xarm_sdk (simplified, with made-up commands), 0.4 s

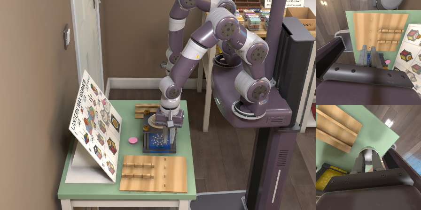R 305 -174 74, 0 0 -100, -79 -61 0, 24. L 375 265 184, -1 -1 -100, 96 -28 0, 13. Base. Camera 552 1551 1213, -9 -82 -56, -100 9 1
right.set_servo_cartesian([304.7, -174.2, 73.5, -180.0, -0.1, -52.1])
right.set_gripper_position(213)
left.set_servo_cartesian([374.9, 265.1, 183.7, -179.8, 0.5, 73.8])
left.set_gripper_position(113)
base.move(0.0, 0.0, 0.0)

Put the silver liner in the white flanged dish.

right.set_servo_cartesian([334.6, -86.1, 123.2, -180.4, 0.2, -51.6])
right.set_gripper_position(264)
left.set_servo_cartesian([374.6, 265.5, 184.4, -179.9, 0.6, 73.8])
